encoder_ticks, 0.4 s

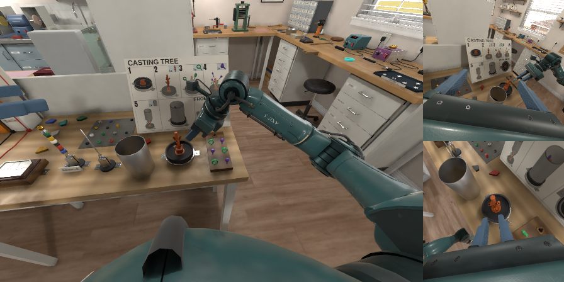R joints 56 29 -48 108 -114 84 0, 487 -34 131, 27 51 -82, 88 -47 0, 22. L joints 29 36 24 124 -97 89 -10, 452 277 313, 70 -65 -29, -68 -73 2, 110. Torso joints 410. Base. Camera 109 -17 462, 70 -15 -70, -21 -98 0
2690,2378,1497,3276,754,3001,2045,22,2376,2454,2316,3457,940,3062,1929,110,410,0,0,2048

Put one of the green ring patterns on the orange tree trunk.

2617,2514,1528,3306,924,3008,1756,22,2376,2454,2316,3457,939,3062,1929,110,410,0,0,2048
